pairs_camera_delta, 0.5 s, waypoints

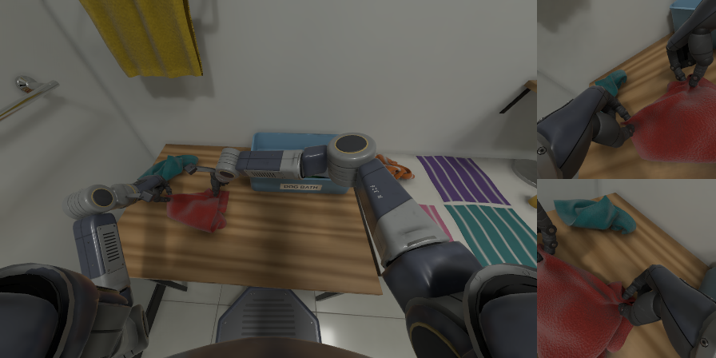R -205 51 687, -24 79 56, -33 -61 72, 0, tips 15 38 123, 17 56 124, 7 45 62, -10 43 56, -22 42 51. L -354 62 633, 14 52 84, -1 85 -53, 0, tips 14 -38 123, 16 -55 124, 6 -45 62, -10 -43 56, -22 -42 51. Base. Head 0 52. Camera 615, 0 -61 -79

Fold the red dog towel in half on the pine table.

R: position x=+0 y=+0 z=+0 thumb thumb_x=+2 thumb_y=+9 thumb_z=-3 index index_x=+2 index_y=-10 index_z=-4 middle middle_x=+0 middle_y=+0 middle_z=+0 ring ring_x=+0 ring_y=+0 ring_z=+0 little little_x=+1 little_y=-1 little_z=+1 | L: position x=-1 y=-1 z=+0 thumb thumb_x=+2 thumb_y=-8 thumb_z=-3 index index_x=+1 index_y=+7 index_z=-3 middle middle_x=+0 middle_y=+1 middle_z=+1 ring ring_x=+0 ring_y=+0 ring_z=+0 little little_x=+1 little_y=+1 little_z=+0 | base forward=+0 left=+0 turn_left=+0.0
